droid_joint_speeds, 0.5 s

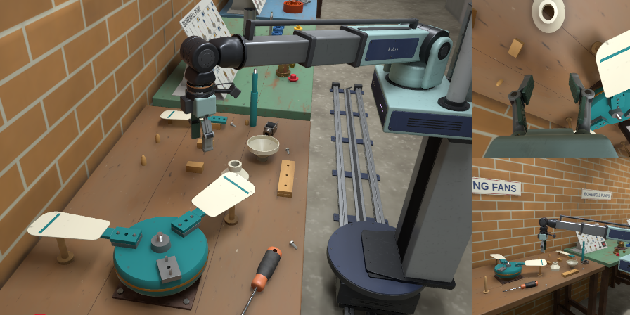R joints -40 97 155 177 0 -96 2, 656 502 1036, 0 0 -100, -60 80 0, 62. Torso joints 683. Base. Camera 437 1435 1601, 11 -83 -54, -99 -15 2

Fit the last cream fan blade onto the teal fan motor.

[0.29, -0.01, -0.059, -0.060, 0.00, 0.00, 0.11, 0.36, 0.000, 0.000, 0.000, 0.000]
